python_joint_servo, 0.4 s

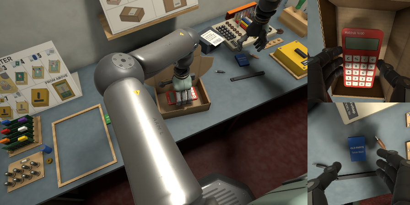R joints 98 32 -128 54 -65 24 -140, 662 -396 100, 1 -1 -100, -27 -96 1, 70, tips 0 -45 145, 23 43 147, 0 43 147, -23 43 147. L joints 95 7 -115 76 -68 11 -32, 567 30 81, -1 1 -100, 98 -21 -2, 64, tips 0 44 145, 23 -38 146, 0 -38 146, -23 -37 146. Torso joints 761. Base. Camera 179 243 763, 51 -11 -85, -38 -92 -11
right.servo_j([1.708, 0.559, -2.236, 0.934, -1.137, 0.425, -2.436])
right.gripper.move(0.070)
right.move_thumb(0.000, -0.045, 0.145)
right.move_index(0.023, 0.043, 0.147)
right.move_middle(0.000, 0.043, 0.147)
right.move_ring(-0.023, 0.043, 0.147)
left.servo_j([1.653, 0.126, -1.999, 1.333, -1.191, 0.183, -0.562])
left.gripper.move(0.064)
left.move_thumb(0.000, 0.044, 0.145)
left.move_index(0.023, -0.038, 0.146)
left.move_middle(0.000, -0.038, 0.146)
left.move_ring(-0.023, -0.037, 0.146)
torso.move(0.761)
base.move(0.000, 0.000, 0.000)

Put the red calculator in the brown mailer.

right.servo_j([1.708, 0.560, -2.235, 0.936, -1.137, 0.423, -2.436])
right.gripper.move(0.071)
right.move_middle(0.000, 0.044, 0.147)
left.servo_j([1.569, 0.094, -2.039, 1.248, -1.131, 0.146, -0.599])
left.gripper.move(0.050)
left.move_thumb(0.000, 0.021, 0.141)
left.move_index(0.023, -0.026, 0.145)
left.move_middle(0.000, -0.024, 0.144)
left.move_ring(-0.023, -0.024, 0.144)
